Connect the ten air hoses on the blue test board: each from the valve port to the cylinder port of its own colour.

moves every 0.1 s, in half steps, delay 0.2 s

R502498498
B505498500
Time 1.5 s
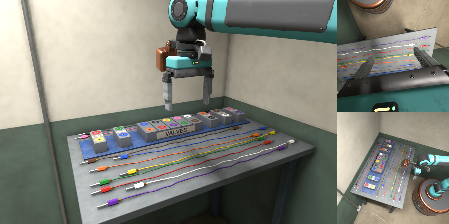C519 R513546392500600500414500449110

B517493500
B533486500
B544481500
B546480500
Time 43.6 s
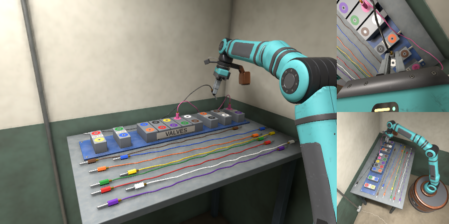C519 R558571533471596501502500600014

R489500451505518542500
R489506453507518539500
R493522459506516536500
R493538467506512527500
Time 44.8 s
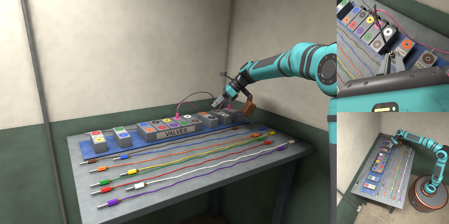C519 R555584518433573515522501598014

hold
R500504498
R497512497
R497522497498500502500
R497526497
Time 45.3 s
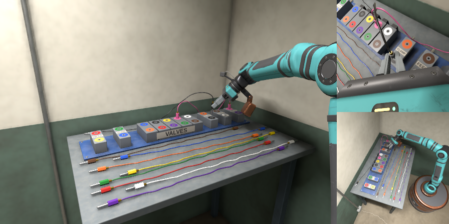C519 R555585518434573515522500598014

R499526496
R499524496
R499524496
R500524498
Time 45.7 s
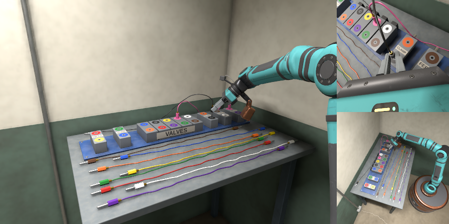C519 R554590518433573514522502598014

R500526498
R500530498498500498500
R500538498
R498538498497500495500
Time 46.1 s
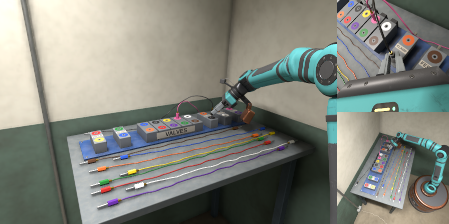C519 R555593518432572515522501598014

R498542498
R498546498496500491500
R496550499
R495544497496500491500
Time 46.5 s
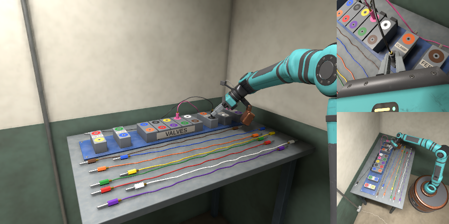C519 R555595518432572515522501597015

hold
hold
hold
R497512497495500497500
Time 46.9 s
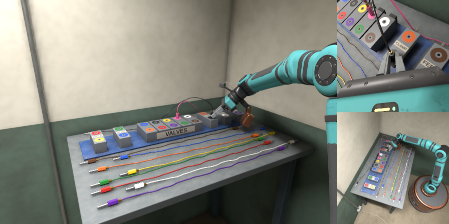C519 R555598518433573515522501597014

R499498496496500499500
R499494496498498500500
R499494496498498500513
hold
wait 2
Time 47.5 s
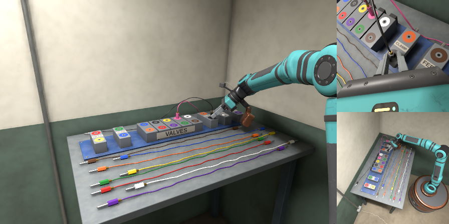C519 R555598518433573514522501598027

R500494498
R503482497
R509464496
R519436492
R524414490
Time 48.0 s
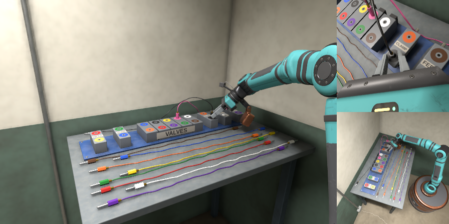C519 R555597518433573514522502598027

R524400486504496499500
R515400484507490496500
R491424477515480495500
R465452471523468491500
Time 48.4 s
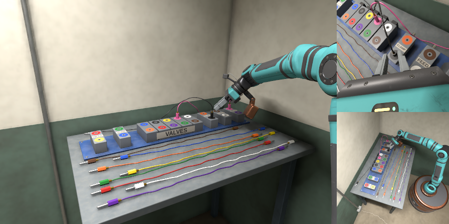C519 R558584517433573514521502598027

R433480460535452490500
R407498453547436489533
R381510447557424491500
R365516446564414494500
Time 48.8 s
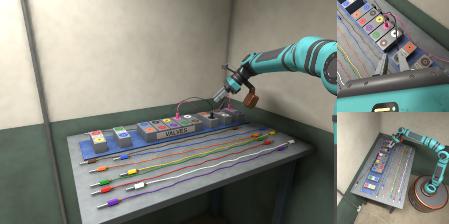C519 R554574513434575511505489599027

R352516445569410497500
R345516449571406498500
R340514454572406500500
R339514458570406503500
